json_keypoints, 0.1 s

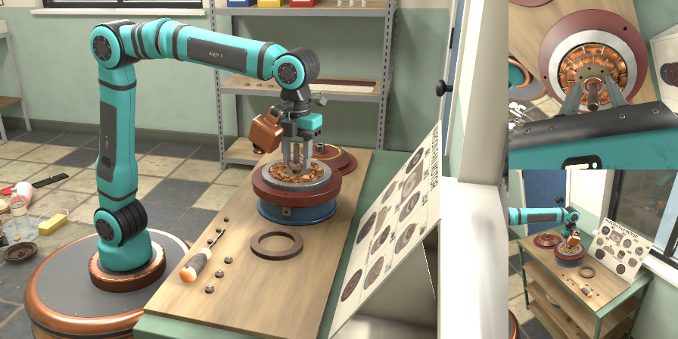R 681 -221 134, 0 0 -100, 92 -38 0, 44. Base. Camera 832 -1323 620, -21 89 -41, 98 21 -4
{"arm": {"points": [681.4, -220.9, 253.6, 651.8, -208.9, 133.6, 710.9, -233.4, 133.7]}, "base": [0.0, 0.0, 0.000]}

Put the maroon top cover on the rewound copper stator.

{"arm": {"points": [681.2, -220.3, 259.4, 651.8, -208.4, 139.3, 710.9, -232.9, 139.5]}, "base": [-0.1, 0.1, 0.000]}
